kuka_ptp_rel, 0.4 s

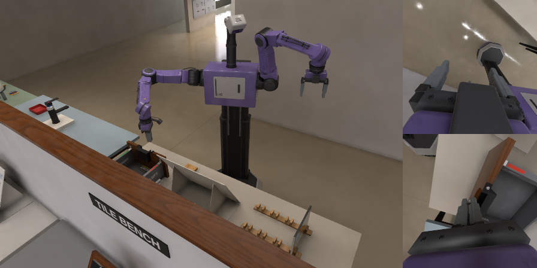R joints 119 72 53 98 69 96 -108, 493 -418 213, 0 0 -100, 98 20 0, 8. L joints 170 -13 -52 101 47 -100 -22, 345 466 498, 0 0 -100, 0 -100 0, 94. Torso joints 802. Base. Camera 1714 300 1157, -79 -25 -56, -26 96 -6

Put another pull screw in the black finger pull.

R: PTP_REL {A1 -0.57, A2 0.91, A3 0.11, A4 -8.32, A5 0.07, A6 1.01, A7 -26.36}
R: GRIP(0.0)
L: PTP_REL {A1 0.02, A2 0.06, A3 -0.06, A4 0.01, A5 -0.04, A6 0.04, A7 -0.09}
